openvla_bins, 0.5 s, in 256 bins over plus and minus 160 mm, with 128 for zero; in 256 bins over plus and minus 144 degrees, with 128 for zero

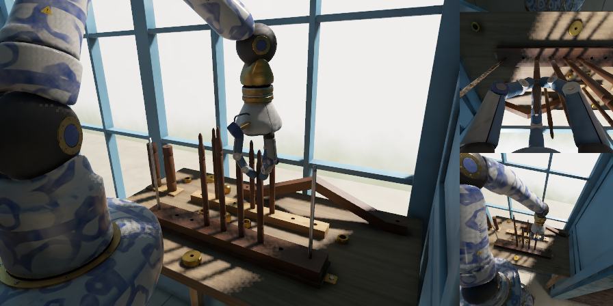R 62 40 652, 6 94 35, -47 -28 84, 10, tips 0 -12 145, 11 7 146, -12 7 146. Base. Camera 473, -4 -94 -34

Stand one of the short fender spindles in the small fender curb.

128 129 129 128 128 128 27 128 120 131 137 133 133 117 133 132 128 128 128
